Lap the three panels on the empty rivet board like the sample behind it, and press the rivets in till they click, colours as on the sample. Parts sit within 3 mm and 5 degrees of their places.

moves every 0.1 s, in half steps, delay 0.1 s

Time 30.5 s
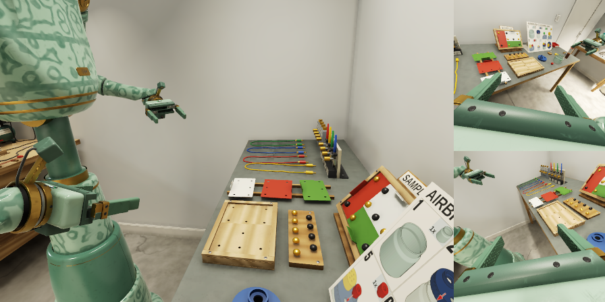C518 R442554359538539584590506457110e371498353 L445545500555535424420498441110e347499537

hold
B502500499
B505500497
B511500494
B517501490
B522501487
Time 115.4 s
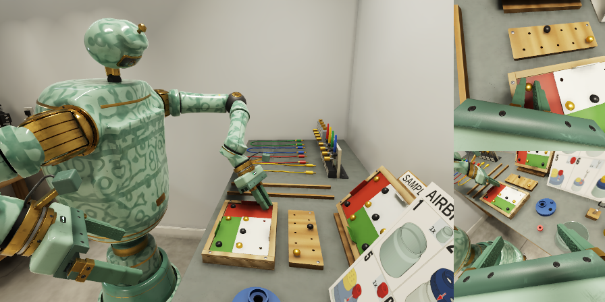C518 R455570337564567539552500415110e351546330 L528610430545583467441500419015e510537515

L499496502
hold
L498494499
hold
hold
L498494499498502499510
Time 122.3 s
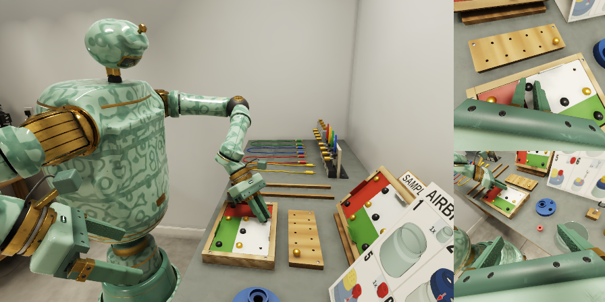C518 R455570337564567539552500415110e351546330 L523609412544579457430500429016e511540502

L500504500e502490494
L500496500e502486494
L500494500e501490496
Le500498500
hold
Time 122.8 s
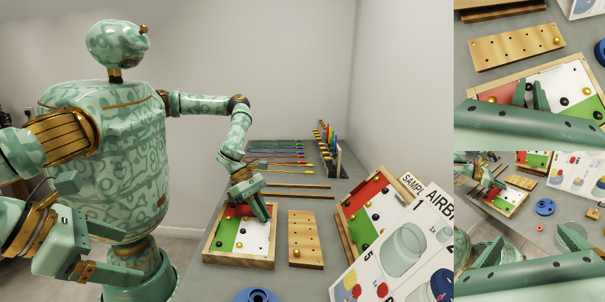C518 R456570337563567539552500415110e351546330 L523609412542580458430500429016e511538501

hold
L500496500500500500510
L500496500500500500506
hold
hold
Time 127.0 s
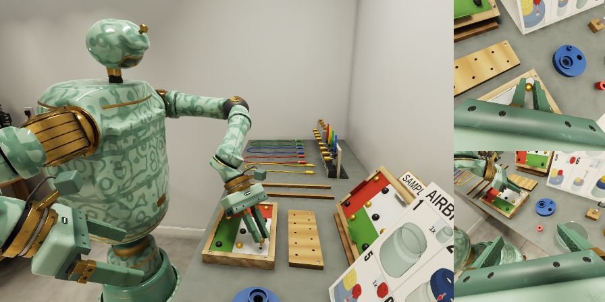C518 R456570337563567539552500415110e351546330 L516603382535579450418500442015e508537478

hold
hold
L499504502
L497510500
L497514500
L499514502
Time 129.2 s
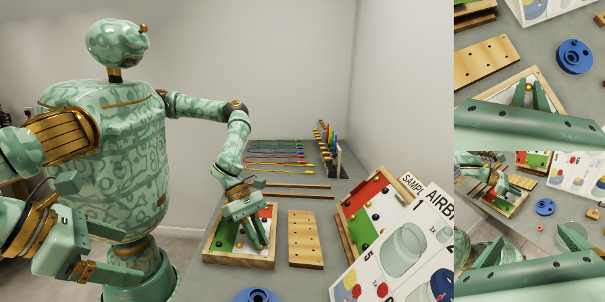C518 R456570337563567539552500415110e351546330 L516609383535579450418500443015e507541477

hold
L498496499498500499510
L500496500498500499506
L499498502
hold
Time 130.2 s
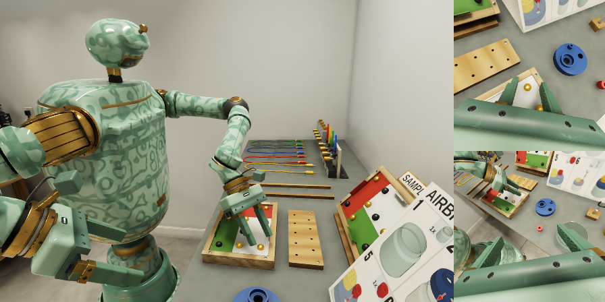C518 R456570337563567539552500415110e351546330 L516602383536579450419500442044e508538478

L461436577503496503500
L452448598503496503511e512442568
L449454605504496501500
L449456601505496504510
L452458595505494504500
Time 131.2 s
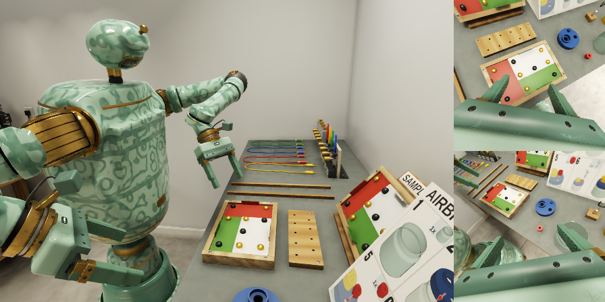C518 R456570337563567539552500415110e351546330 L498580420536582455422500437080e510516506

hold
hold
L499500502
hold
hold
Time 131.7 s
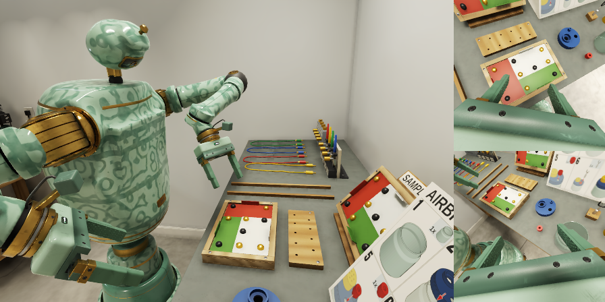C518 R456570337563567539552500415110e351546330 L498580420536582456422500437080e510516506

hold
hold
hold
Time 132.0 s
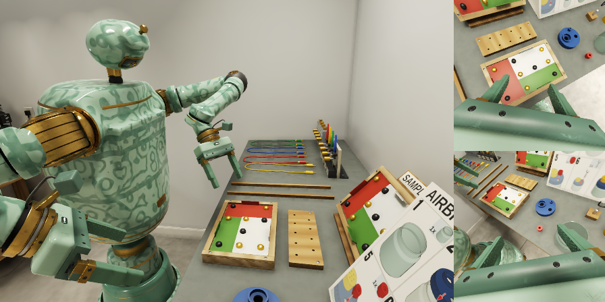C518 R456570337563567539552500415110e351546330 L498580420536582456422500437080e510516506

hold
hold
hold
hold
hold
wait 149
done
